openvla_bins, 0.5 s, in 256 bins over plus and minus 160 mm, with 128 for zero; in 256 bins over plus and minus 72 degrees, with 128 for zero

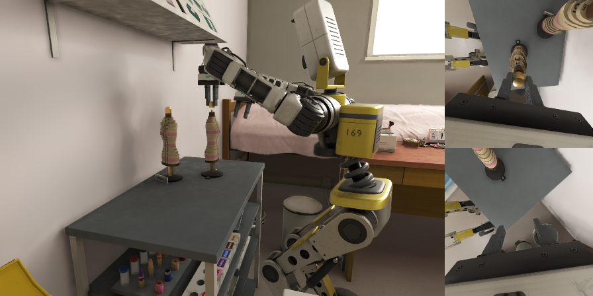R 93 -167 1397, -25 97 -2, -69 -16 70, 60. L -45 -190 1145, 0 98 22, -80 -13 58, 26. Base. Camera 391, 0 -97 -23

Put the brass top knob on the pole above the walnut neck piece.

128 128 128 128 128 128 138 128 139 130 128 128 128 49 128 128 128
